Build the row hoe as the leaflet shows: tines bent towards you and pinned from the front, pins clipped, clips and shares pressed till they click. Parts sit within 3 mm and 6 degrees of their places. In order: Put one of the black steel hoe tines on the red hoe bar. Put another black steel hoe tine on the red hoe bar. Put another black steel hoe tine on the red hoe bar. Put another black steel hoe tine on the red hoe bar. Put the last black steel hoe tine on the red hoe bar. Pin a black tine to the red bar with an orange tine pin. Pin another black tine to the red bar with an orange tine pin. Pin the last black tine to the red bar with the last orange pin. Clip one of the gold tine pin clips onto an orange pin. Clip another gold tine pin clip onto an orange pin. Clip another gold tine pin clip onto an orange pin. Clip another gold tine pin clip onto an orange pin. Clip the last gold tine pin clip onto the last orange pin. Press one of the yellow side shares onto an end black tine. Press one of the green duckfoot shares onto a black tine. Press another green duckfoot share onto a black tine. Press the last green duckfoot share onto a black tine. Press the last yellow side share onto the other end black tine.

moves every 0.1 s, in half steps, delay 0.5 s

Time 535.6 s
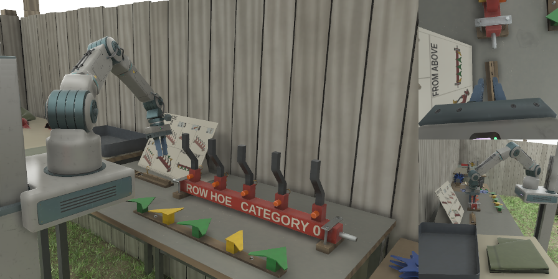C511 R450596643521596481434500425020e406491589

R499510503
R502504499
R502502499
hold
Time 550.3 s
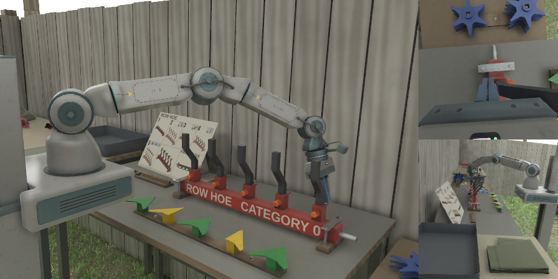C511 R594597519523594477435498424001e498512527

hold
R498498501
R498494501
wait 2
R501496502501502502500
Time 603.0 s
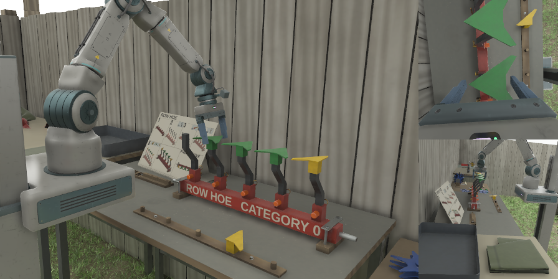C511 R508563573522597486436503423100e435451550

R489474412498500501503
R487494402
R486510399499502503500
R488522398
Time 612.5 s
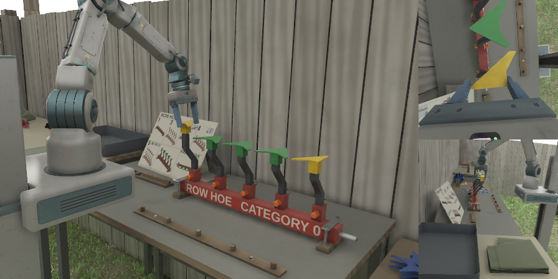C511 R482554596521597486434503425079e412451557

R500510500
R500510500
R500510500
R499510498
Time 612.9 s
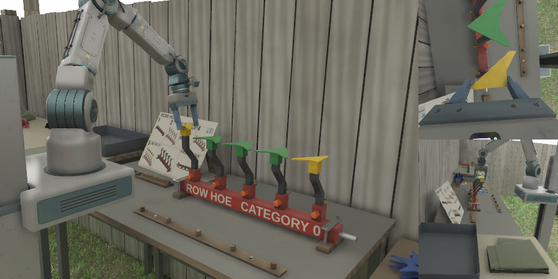C511 R482556596521597486434503425079e413452558

R499510498
R500510500
R500510500
R499510498
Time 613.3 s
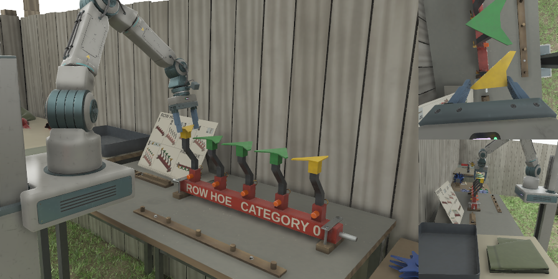C511 R482559596521597486434503425079e413453559

R499510498
R499510498
R499510498
R499510498
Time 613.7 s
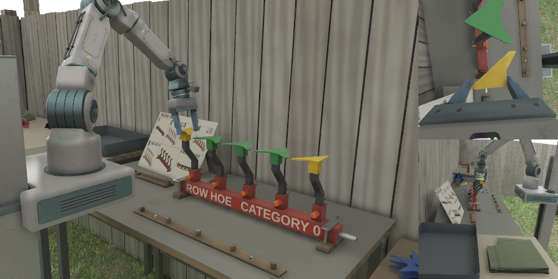C511 R482561596521597486434503425079e413454560

R499514498
R499518498
R500500500500500500500
hold
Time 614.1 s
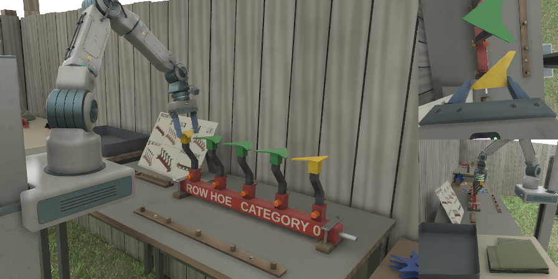C511 R482563596521597486434503425079e414455562

hold
hold
hold
hold
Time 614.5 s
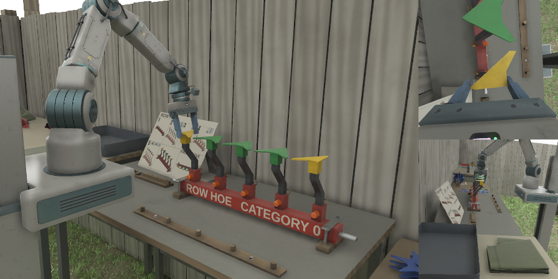C511 R482564596521597485434503425079e414455562

R499496498502500499500
R499494498
hold
hold
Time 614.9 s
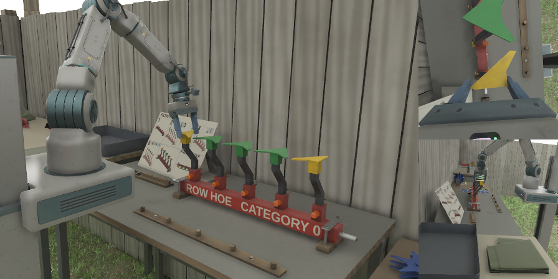C511 R482564596521597485434503425079e414455562

R499498498500500500500
hold
hold
hold
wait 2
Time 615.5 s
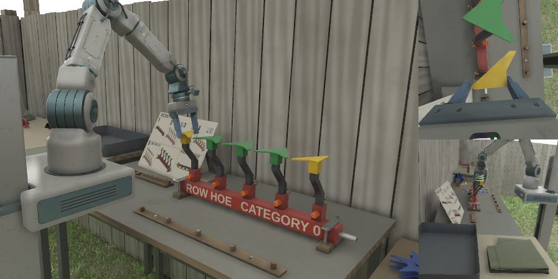C511 R482564596521597485434503425079e414455562

hold
hold
R500500500500500500521
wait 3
R499494498
R499478498
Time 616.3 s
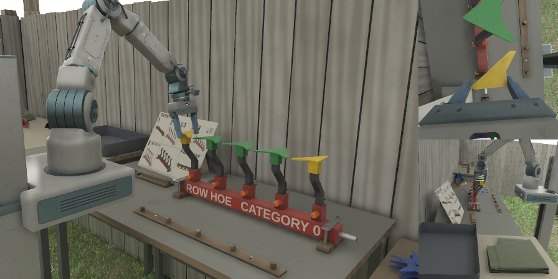C511 R482564596521597485434503425082e414455562

R499458496
R491442486
R480434475
R466430461
R460432455
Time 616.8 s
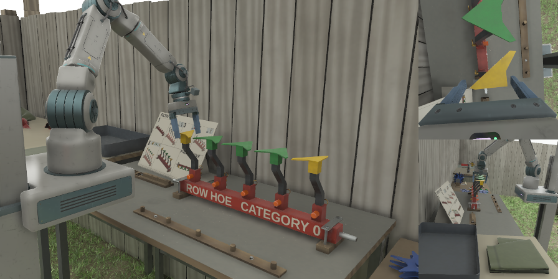C511 R482563596521597485434503425100e414455562

R462440454500500500500
R468448461
R474462471
R482474481
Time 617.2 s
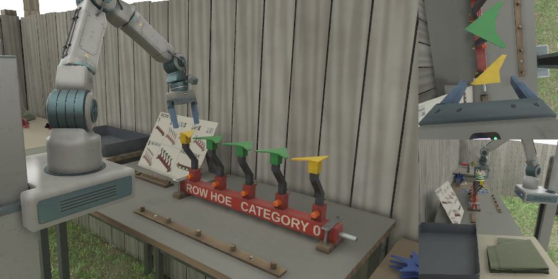C511 R480552593521597486434503425100e411449554

R490486489
R496492495
R499496498500500500500
hold
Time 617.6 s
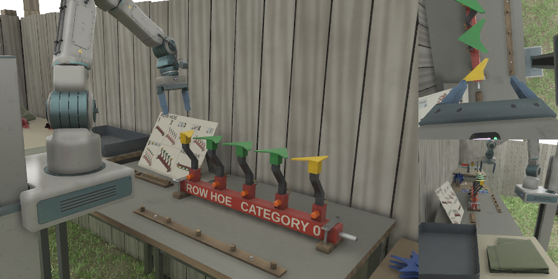C511 R472539583521597486434503425100e407440536

R497500499
hold
R500500500
hold
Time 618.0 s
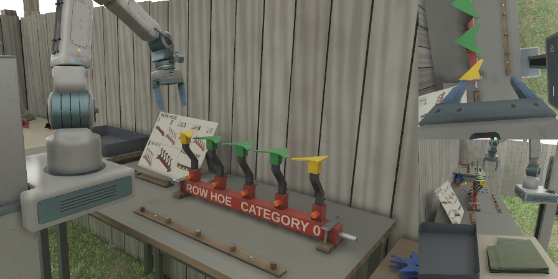C511 R469535580521597486434503425100e407437529

hold
hold
hold
hold
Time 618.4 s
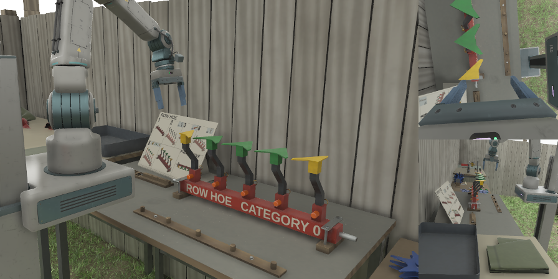C511 R469535580521597486434503425100e407437529

hold
hold
hold
hold
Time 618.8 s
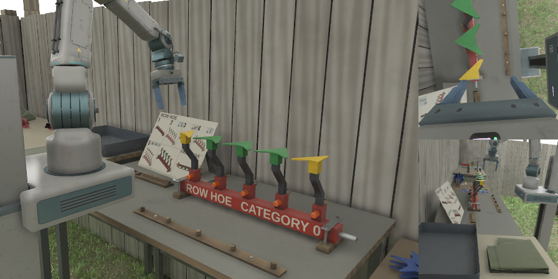C511 R469535580521597486434503425100e407437529

hold
hold
hold
hold
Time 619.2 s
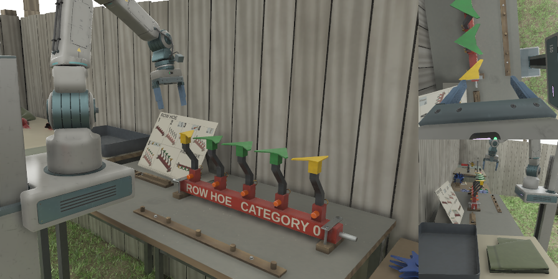C511 R469535580521597486434503425100e407437529

done
